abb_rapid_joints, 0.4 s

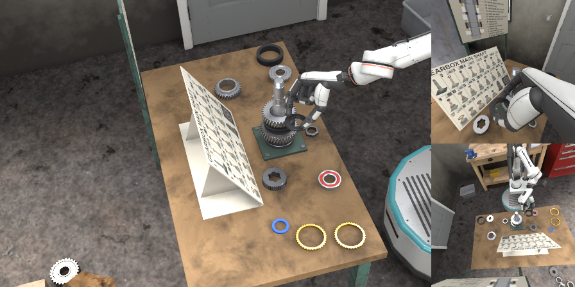R joints -13 6 86 -53 60 85, 744 69 218, 51 26 -82, 47 -88 1, 26, tips 21 34 177, 23 99 178, 9 64 89, -14 61 80, -31 59 72. Torso joints 237. Camera 1065 1255 1510, -4 -66 -75, -98 15 -9
MoveAbsJ [-13.1,5.7,86.4,-53.2,60.1,85.2], vmax, fine, tool0;
g_MoveTo 26.5;
Set_thumb [20.7,33.5,176.8];
Set_index [23.2,98.9,178.4];
Set_middle [9.4,63.8,88.8];
Set_ring [-14.2,61.0,79.6];
Set_little [-31.0,59.3,72.2];
Set_torso [237.2];

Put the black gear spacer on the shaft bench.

MoveAbsJ [-18.7,8.2,96.5,-63.2,57.3,106.0], vmax, fine, tool0;
g_MoveTo 11.6;
Set_thumb [24.8,67.3,166.8];
Set_index [26.7,65.2,167.2];
Set_middle [9.4,63.8,88.7];
Set_ring [-14.4,61.4,79.3];
Set_little [-30.3,59.3,72.2];
